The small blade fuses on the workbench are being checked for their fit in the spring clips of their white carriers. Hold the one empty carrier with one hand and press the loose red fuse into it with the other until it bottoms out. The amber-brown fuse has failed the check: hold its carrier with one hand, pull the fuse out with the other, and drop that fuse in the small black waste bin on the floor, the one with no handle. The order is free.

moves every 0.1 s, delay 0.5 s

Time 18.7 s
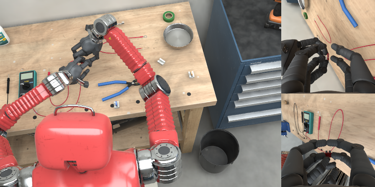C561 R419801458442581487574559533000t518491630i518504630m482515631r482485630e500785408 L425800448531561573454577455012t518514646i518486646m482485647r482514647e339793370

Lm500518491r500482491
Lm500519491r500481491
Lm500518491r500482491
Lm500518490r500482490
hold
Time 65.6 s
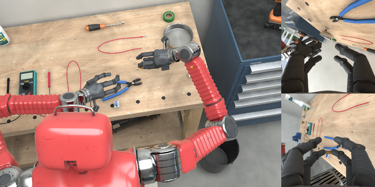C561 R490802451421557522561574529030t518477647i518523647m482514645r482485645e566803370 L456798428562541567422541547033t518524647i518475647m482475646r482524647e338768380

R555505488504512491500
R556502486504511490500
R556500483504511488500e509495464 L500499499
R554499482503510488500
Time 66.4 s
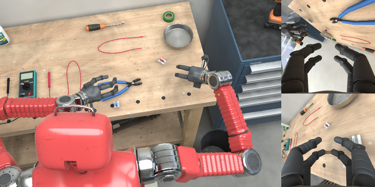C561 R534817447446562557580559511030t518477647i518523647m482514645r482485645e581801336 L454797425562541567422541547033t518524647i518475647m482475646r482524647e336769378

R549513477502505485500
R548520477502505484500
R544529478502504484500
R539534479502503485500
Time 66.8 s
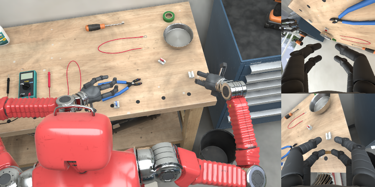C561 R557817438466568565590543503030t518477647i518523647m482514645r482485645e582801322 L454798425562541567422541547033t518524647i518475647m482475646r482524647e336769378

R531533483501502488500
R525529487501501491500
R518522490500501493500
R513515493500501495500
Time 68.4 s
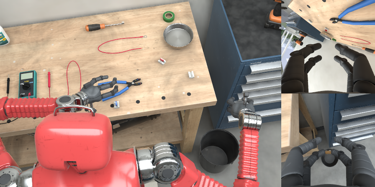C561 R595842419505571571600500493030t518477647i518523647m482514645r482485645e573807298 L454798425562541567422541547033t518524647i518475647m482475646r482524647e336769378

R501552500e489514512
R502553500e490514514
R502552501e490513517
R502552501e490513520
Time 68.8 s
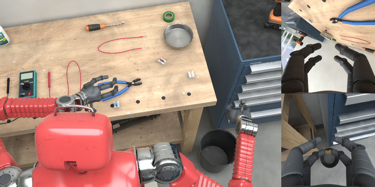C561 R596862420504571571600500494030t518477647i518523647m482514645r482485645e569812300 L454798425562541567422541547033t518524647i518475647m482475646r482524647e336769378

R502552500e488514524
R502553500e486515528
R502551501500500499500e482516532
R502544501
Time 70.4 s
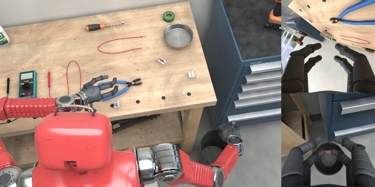C561 R598922421505571571600500494030t518477647i518523647m482514645r482485645e552829331 L454798425562541567422541547033t518524647i518475647m482475646r482524647e336769378

Rm500512501r500488501
Rr500494501
hold
hold
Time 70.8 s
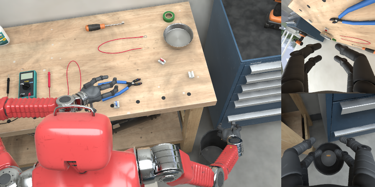C561 R598922421505571571600500494059t518462647i518537647m482526645r482474645e553829331 L454798425562541567422541547033t518524647i518475647m482475646r482524647e336769378

R500496497
R500492495
R500488492
R500483489
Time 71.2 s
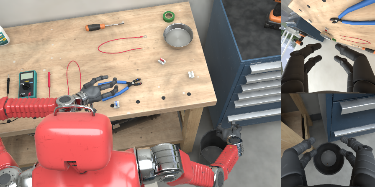C561 R598922421505571571600500494062t518461647i518539647m482539646r482461646e553829331 L454798425562541567422541547033t518524647i518475647m482475646r482524647e336769378

R500478484
R499473481
R498473482e510489465
R498477485
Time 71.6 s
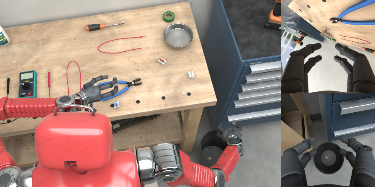C561 R598921420505571571600499494062t518461647i518539647m482539646r482461646e553829329 L454798425562541567422541547033t518524647i518475647m482475646r482524647e336769378

R499482489
R500486491
R500492495
hold
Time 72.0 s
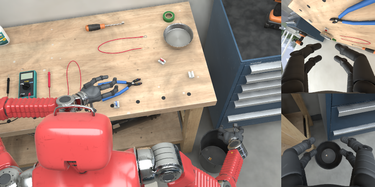C561 R597912413505571570600499494062t518461647i518539647m482539646r482461646e558826315 L454798425562541567422541547033t518524647i518475647m482475646r482524647e336769378

hold
R500499500
hold
hold
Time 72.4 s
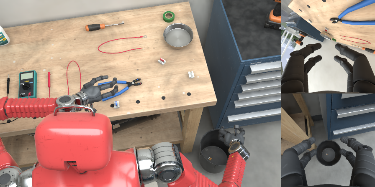C561 R597905409505571570600499494062t518461647i518539647m482539646r482461646e560822306 L454798425562541567422541547033t518524647i518475647m482475646r482524647e336769378

hold
hold
hold
hold
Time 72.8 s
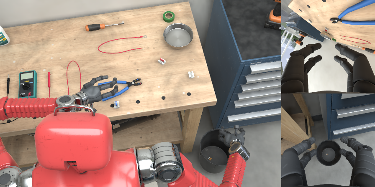C561 R597905409505571571600500494062t518461647i518539647m482539646r482461646e560822305 L454798425562541567422541547033t518524647i518475647m482475646r482524647e336769378

hold
hold
hold
hold
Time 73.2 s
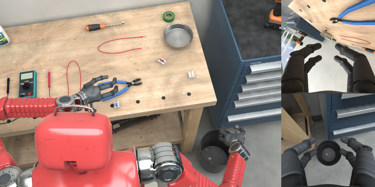C561 R597905409505571571600500494062t518461647i518539647m482539646r482461646e560822305 L454798425562541567422541547033t518524647i518475647m482475646r482524647e336769378

done
